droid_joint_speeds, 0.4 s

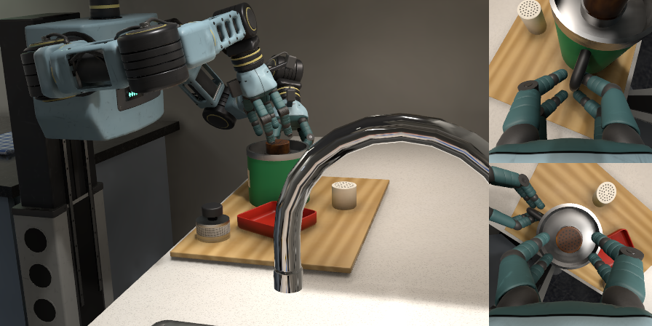R joints 97 29 -86 119 -95 84 -34, 402 -2 165, 25 18 -95, 58 -81 0, 58, tips 19 -37 131, 19 38 131, -19 37 131, -19 -37 131. L joints 12 43 -17 130 -111 81 -114, 412 112 75, 22 -60 -76, -94 -35 0, 8, tips 18 12 131, 19 -12 131, -19 -12 131, -19 12 131. Torso joints 738. Camera 790 -1295 473, -32 91 -27, 95 32 -4

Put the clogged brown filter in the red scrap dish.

[-0.10, -0.06, -0.11, -0.05, -0.16, -0.10, 0.01, 0.61, 0.000, 0.021, 0.000, 0.000, -0.022, 0.001, 0.000, -0.019, 0.000, 0.000, 0.019, 0.000, 0.00, 0.00, 0.00, 0.00, 0.00, 0.00, 0.00, 0.93, 0.000, 0.000, 0.000, 0.000, 0.000, 0.000, 0.000, 0.000, 0.000, 0.000, 0.000, 0.000, 0.000]
